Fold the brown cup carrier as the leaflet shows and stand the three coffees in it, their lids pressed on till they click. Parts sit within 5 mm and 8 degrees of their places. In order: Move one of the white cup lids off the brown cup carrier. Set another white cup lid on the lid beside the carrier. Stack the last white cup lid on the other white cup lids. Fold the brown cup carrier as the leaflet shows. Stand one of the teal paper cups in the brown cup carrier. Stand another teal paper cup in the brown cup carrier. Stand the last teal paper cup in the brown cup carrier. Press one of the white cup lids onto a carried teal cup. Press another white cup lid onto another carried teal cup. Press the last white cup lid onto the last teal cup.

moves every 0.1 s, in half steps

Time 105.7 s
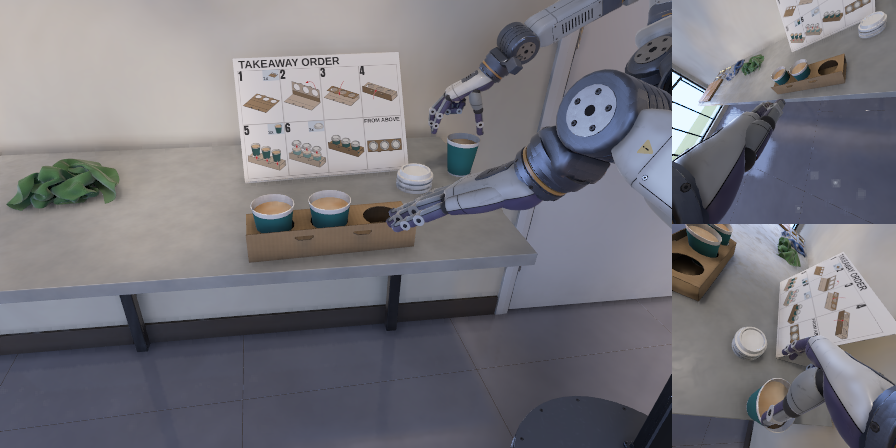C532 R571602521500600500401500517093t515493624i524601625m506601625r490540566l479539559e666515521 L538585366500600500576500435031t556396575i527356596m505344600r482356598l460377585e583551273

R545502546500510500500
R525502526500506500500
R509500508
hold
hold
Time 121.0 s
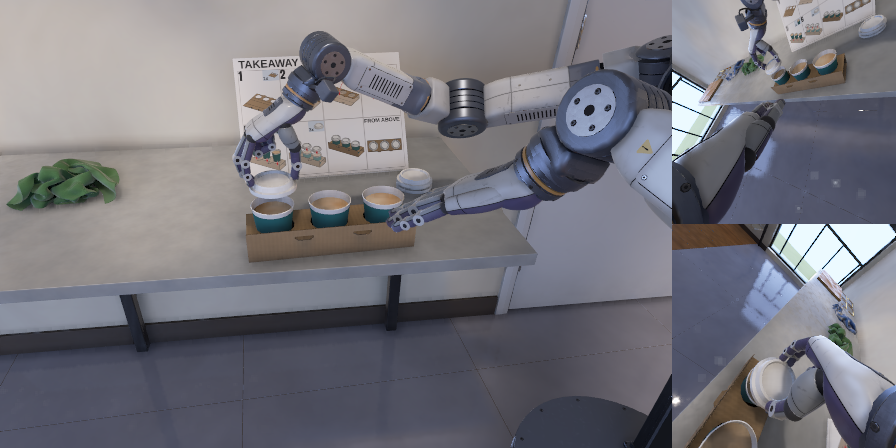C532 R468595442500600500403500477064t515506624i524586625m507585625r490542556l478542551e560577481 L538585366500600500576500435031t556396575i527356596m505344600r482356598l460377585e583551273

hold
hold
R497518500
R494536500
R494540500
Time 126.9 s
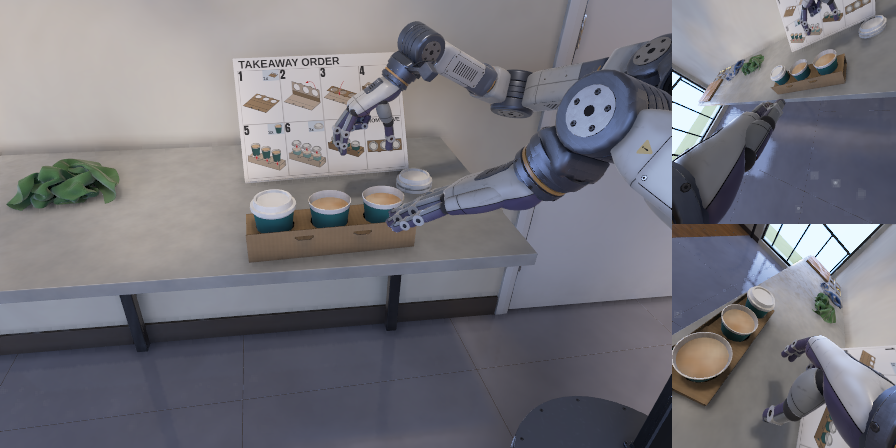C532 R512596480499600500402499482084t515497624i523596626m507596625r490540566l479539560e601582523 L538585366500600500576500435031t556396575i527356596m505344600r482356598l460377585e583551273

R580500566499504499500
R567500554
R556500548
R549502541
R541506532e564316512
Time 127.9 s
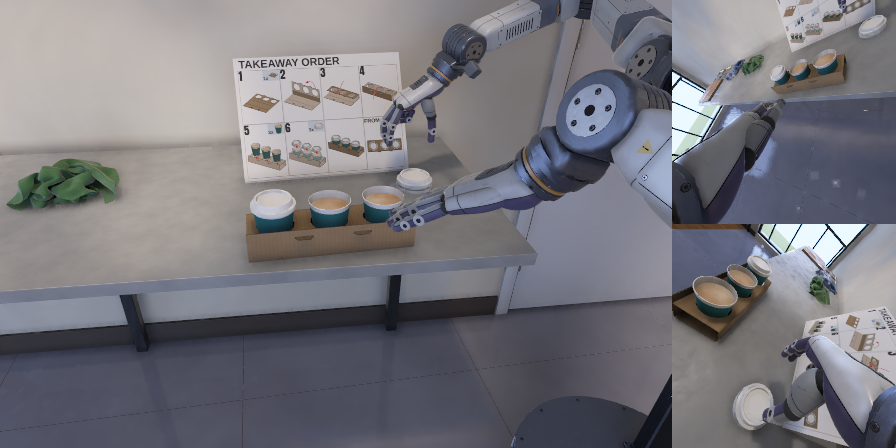C532 R539602502499600500401499485084t515497624i523596626m507596625r490540566l479539560e637528533 L538585366500600500576500435031t556396575i527356596m505344600r482356598l460377585e583551273

R533582527
R525576520
R515554513
R509526505
hold
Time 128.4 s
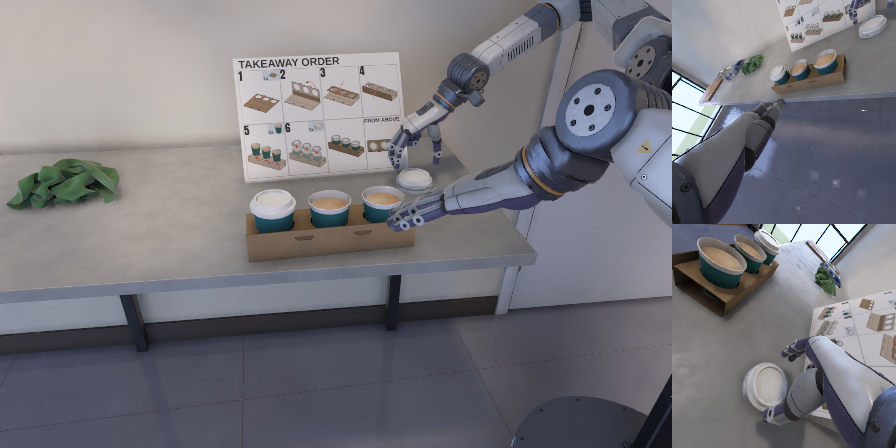C532 R544616506500600499401499485084t515497624i523596626m507596625r490540566l479539560e637529533 L538585366500600500576500435031t556396575i527356596m505344600r482356598l460377585e583551273

hold
hold
R499516501
R500530503
R503536503
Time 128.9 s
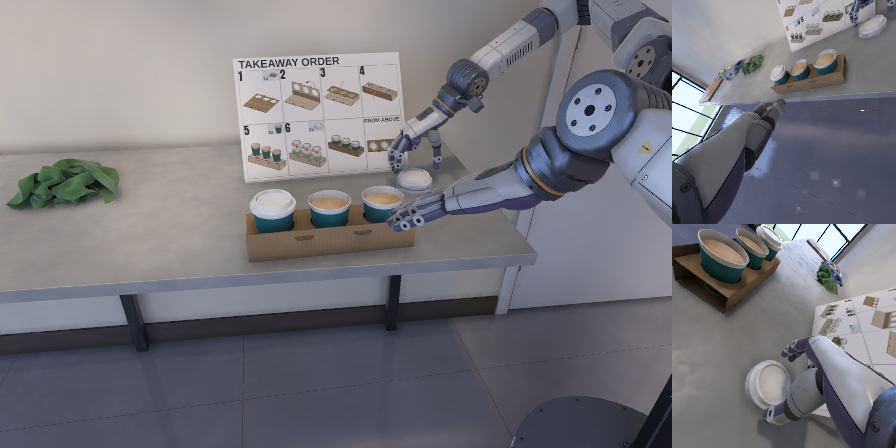C532 R544620506500600500401500485084t515497624i523596626m507596625r490540566l479539560e636531533 L538585366500600500576500435031t556396575i527356596m505344600r482356598l460377585e583551273

R501532501500502500500
R501520501
hold
hold
hold
Rt500512500i500489500m500488500
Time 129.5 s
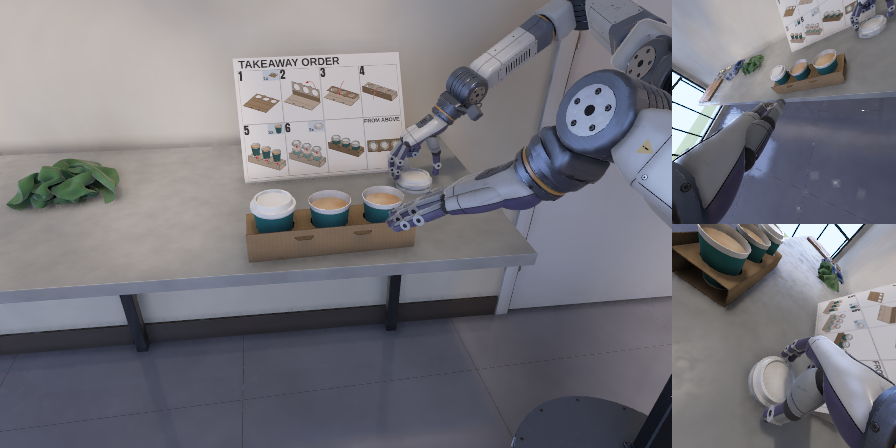C532 R545624507500600499401500485084t515497624i523596626m507596625r490540566l479539560e635533534 L538585366500600500576500435031t556396575i527356596m505344600r482356598l460377585e583551273

hold
Rt500512500i500490500m500488500
Rt500499500i500501500m500499500
Rt500506501i500499500m500498500r500500499l500500499
Rt500512500i500497500m500496499r500500497l500500497
Rt501516499i500494500m500494499
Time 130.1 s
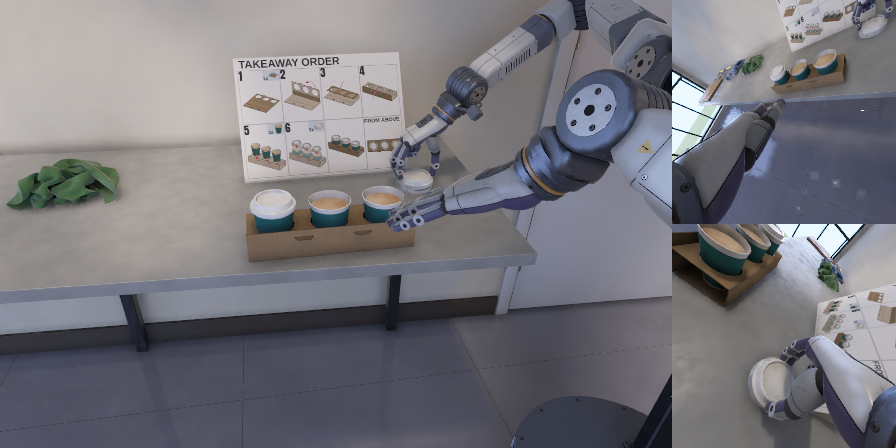C532 R545624507500600500401500485066t515506625i524587626m507587626r490540565l479539559e635533534 L538585366500600500576500435031t556396575i527356596m505344600r482356598l460377585e583551273

Rm500493499r500500497l501500497
Ri499493500m500491499r500500497
Rr500500497l501501498
Rr500500497l500500498
Rr500500497l500500498
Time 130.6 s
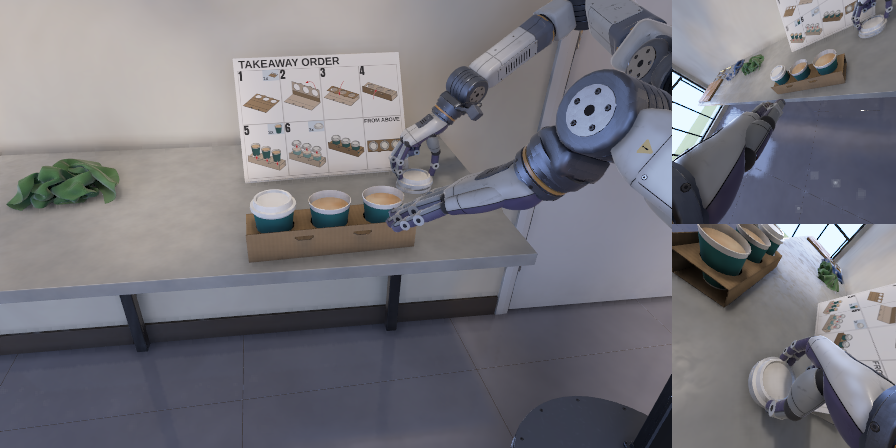C532 R545624507500600500401500485064t515507624i524587626m507586625r490540560l479540555e635533534 L538585366500600500576500435031t556396575i527356596m505344600r482356598l460377585e583551273

hold
R499488499m500492499r500501498l500501498
R499464499
R494440492
R483424480r499501499l500501499
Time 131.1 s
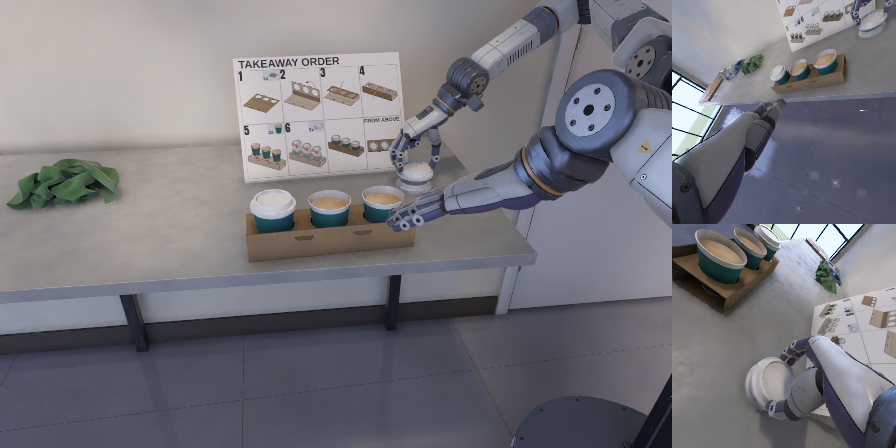C532 R544617506500600500401500485064t515507624i524587626m506586625r490541557l479541552e637529533 L538585366500600500576500435031t556396575i527356596m505344600r482356598l460377585e583551273

R473416468
R467416459
R464426459500498500500r500501499e483526507
R470450465
R473468468500496500500
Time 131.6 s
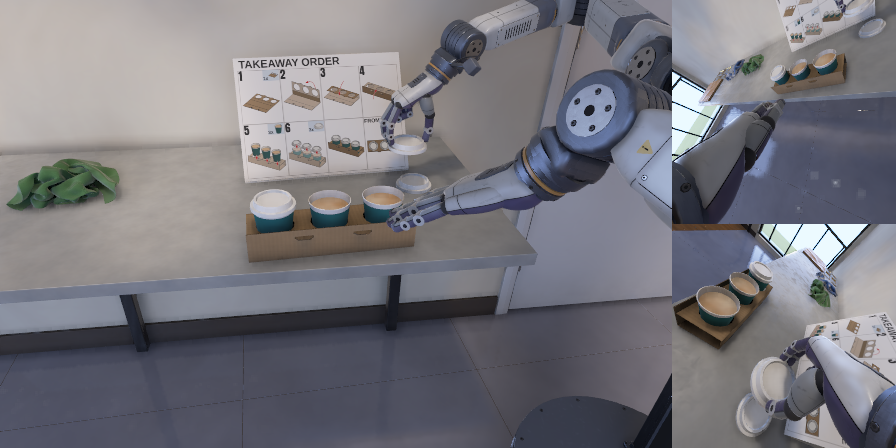C532 R537598497500600500401500485064t515507624i524587626m506586625r490542556l478541551e634533534 L538585366500600500576500435031t556396575i527356596m505344600r482356598l460377585e583551273

R471474469500496500500e467616516
R475482474500496500500e456678507
R478494477e444698485
R480500477499498499500e442648472
R479500473501496499500e448578475
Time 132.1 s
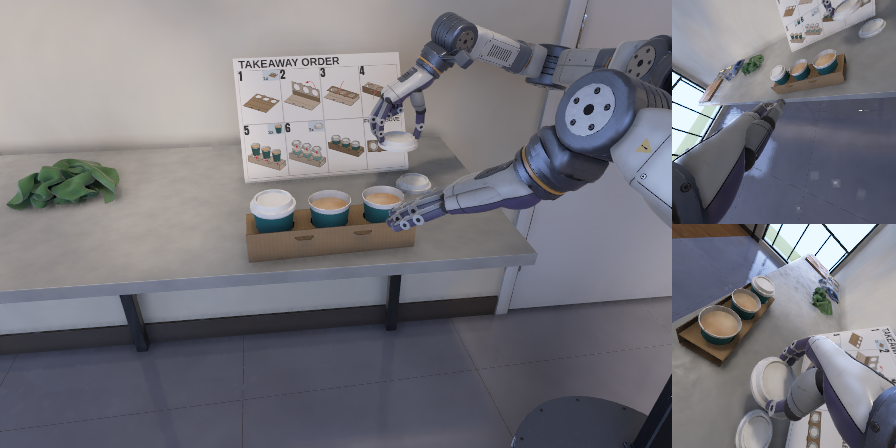C532 R530593489500600499402499482064t515507624i524587626m506586625r490542556l478541551e622571533 L538585367500600500576500435031t556396575i527356596m505344600r482356598l460377585e583551273

R479500473e455540481
R471500466500494500500
R458502451500492500500
R447504439500490500500
R444502434501490501500
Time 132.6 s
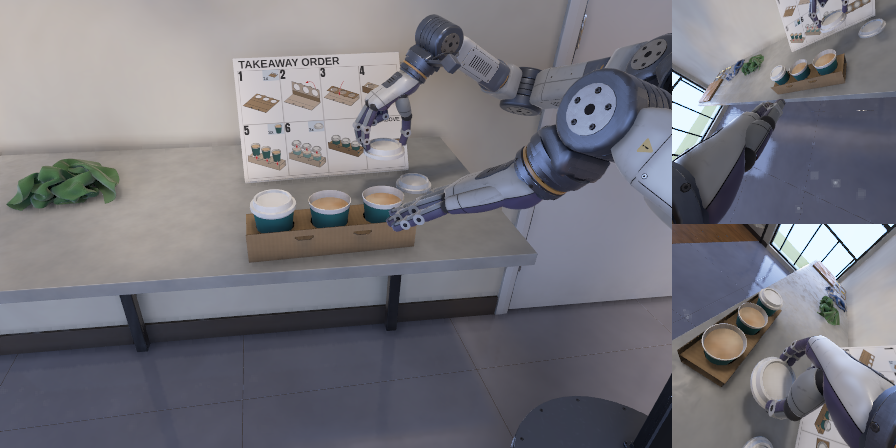C532 R520594478500600499403500476064t515507624i524587626m506586625r490542556l478541551e605582525 L538585366500600500576500435031t556396575i527356596m505344600r482356598l460377585e583551273

R445502435501490501500t500514500r500501499
R447502436500488500500
R447502436500488500500
R444502436499490501500
R446504438499490501500
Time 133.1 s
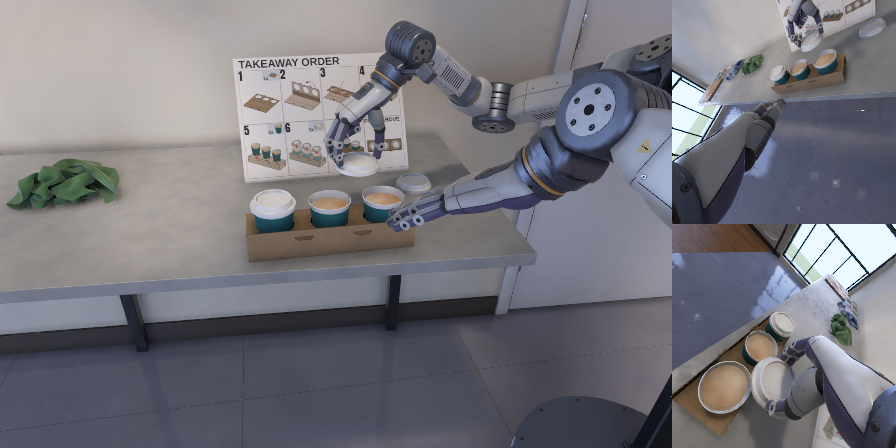C532 R506594461500600500406500466064t515507625i524587626m506586625r490543556l478541551e586587511 L538585366500600500576500435031t556396575i527356596m505344600r482356598l460377585e583551273

R447504436500490500500
R451502440501490501500
R458502449500492503500
R471502466499494501500
R488500486
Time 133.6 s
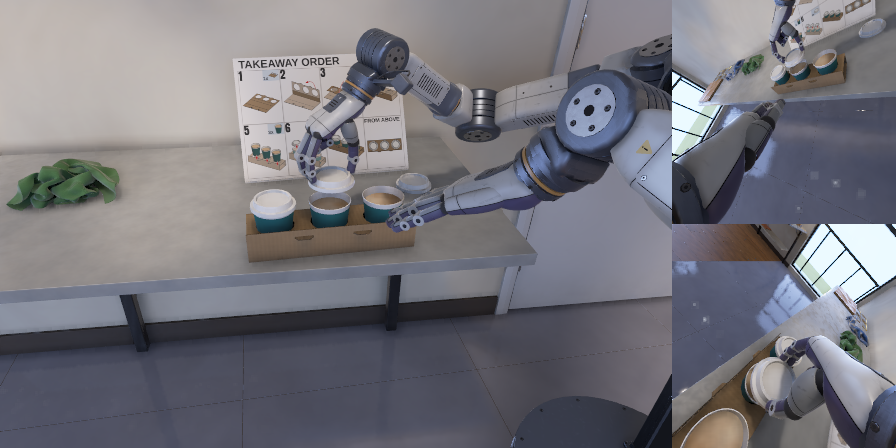C532 R494595447500600500409500459064t515507625i524587626m506586625r490543556l478541551e574587499 L538585366500600500576500435031t556396575i527356596m505344600r482356598l460377585e583551273

hold
hold
hold
hold
R499500501
hold
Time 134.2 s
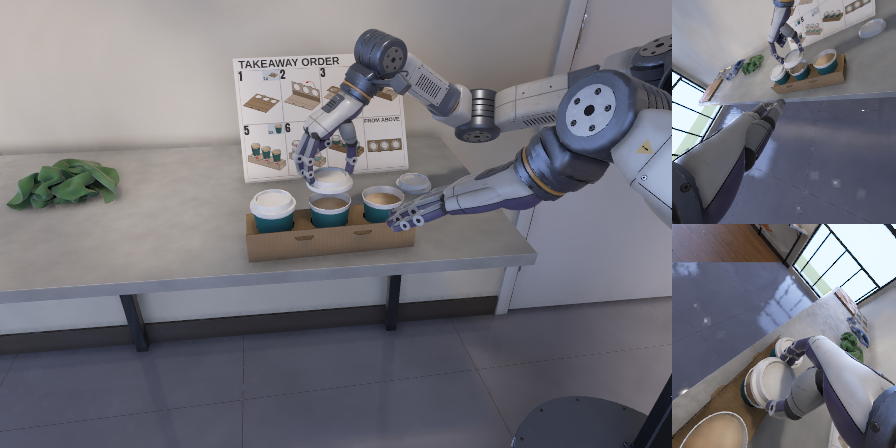C532 R494595446500600500409500458064t515507625i524587626m506586625r490543556l478541551e574587498 L538585366500600500576500435031t556396575i527356596m505344600r482356598l460377585e583551273

hold
hold
R499520499
R499538499
R499540499
R500532500
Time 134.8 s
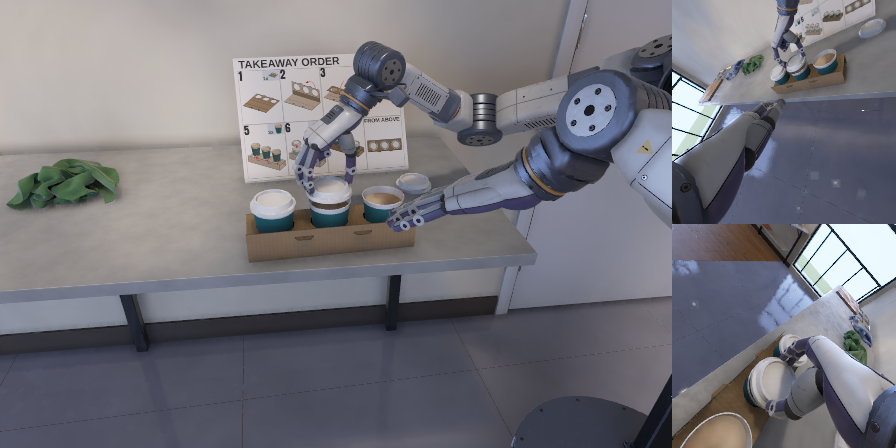C532 R493601446500600500409500458064t515507625i524587626m506586625r490543556l478541551e576589498 L538585366500600500576500435031t556396575i527356596m505344600r482356598l460377585e583551273

R500528500
R500524500
R500524500
R501528501
R500538500
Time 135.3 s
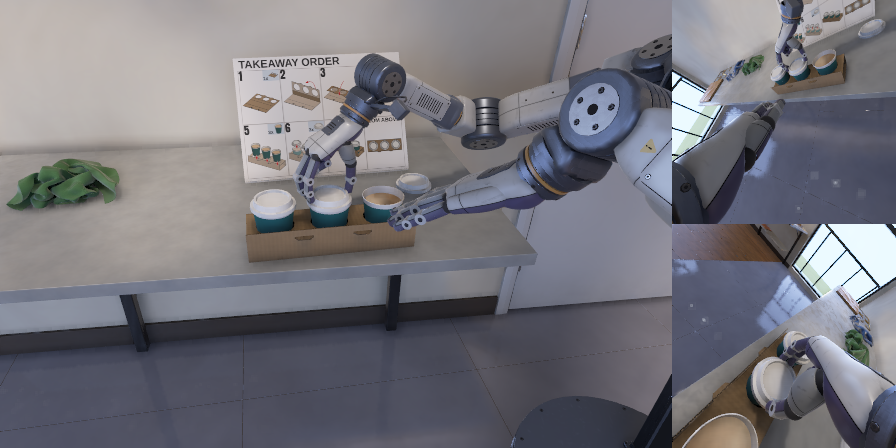C532 R493605446499600499409498458065t515507625i524587626m506586625r490543556l478541551e577592499 L538585366500600500576500435031t556396575i527356596m505344600r482356598l460377585e583551273

R500546500
hold
R500542503
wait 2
R500532503t501512500i500495500m500495500
R500522503t500504500i500498500m500498500
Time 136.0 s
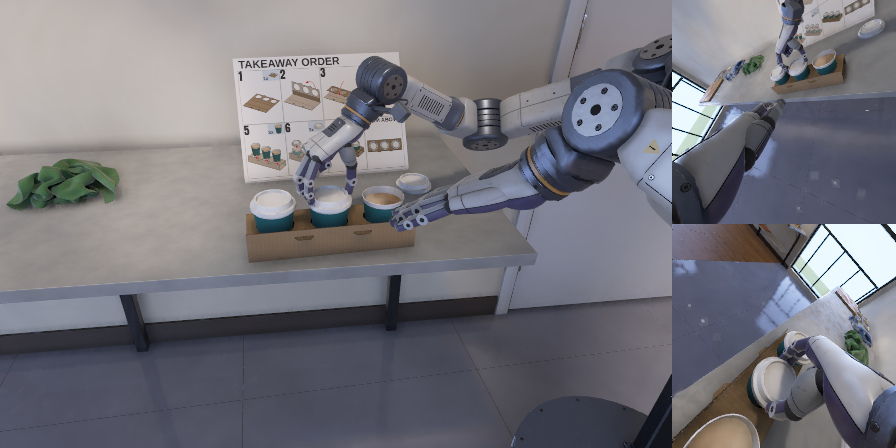C532 R493606446498600499409498458065t514506624i524587626m506586624r490543556l478541551e578592499 L539585366500600500576500435031t556396575i527356596m505344600r482356598l460377585e583551273

R499512501t500499500i500501500m500501500
R499506501t500496500i500503500m500503500
R500502503t500495500i500505500m500505500
R501496501t500491500i500509500m500511501r500498504l500500503
R501474501t500491500i500509500m500512502l500499503
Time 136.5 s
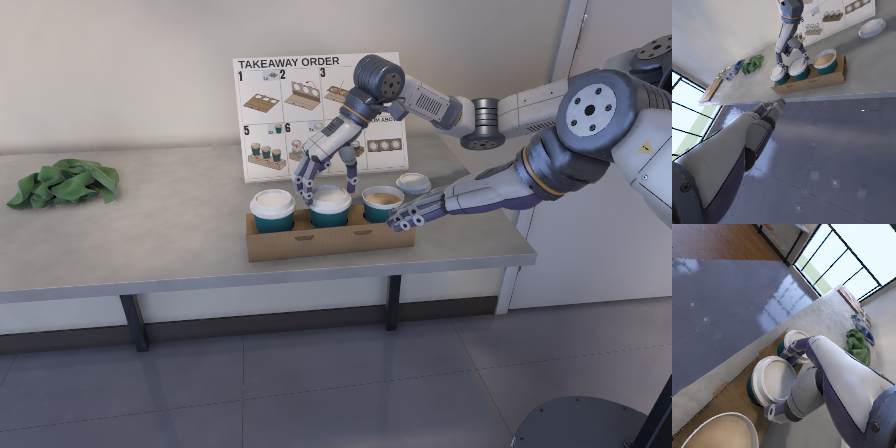C532 R493605446500600500409500458078t514499624i524593626m506592624r490542557l478541552e577592499 L538585366500600500576500435031t556396575i527356596m505344600r482356598l460377585e583551273

R504454504500502500500t501497500i500505500m500507501r500498507l501498506
R524452527500504500500t501501500i499500500m500501500
R545464554500508500500t500503500i500498500m500498500r500500504l500500503
R561484573500510500500t500501500m500498500r500500502l500500502
R567496578500512500500r500500502
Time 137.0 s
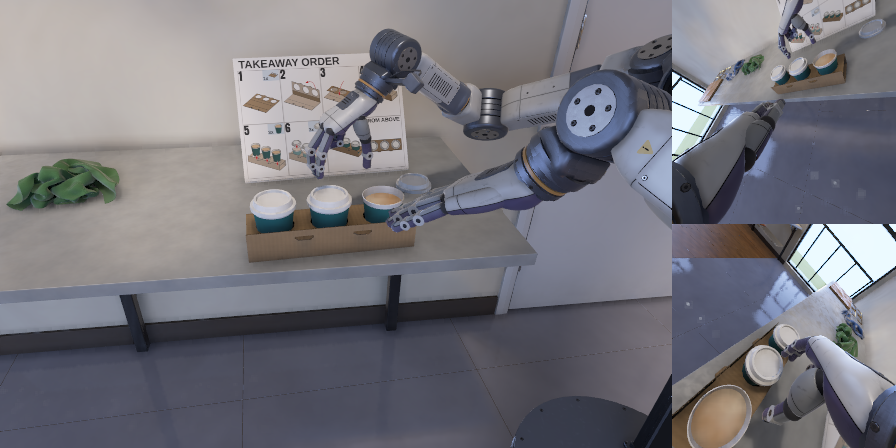C532 R502596456499600500407499463085t515497624i524596626m506597625r490540564l478540558e583588507 L538585366500600500576500435031t556396575i527356596m505344600r482356598l460377585e583551273

R568502577500512497500m500499500r500500502
R568502580500512497500l500500501
R568502580500512500500
R570502581500512500500
R570502581499512499500
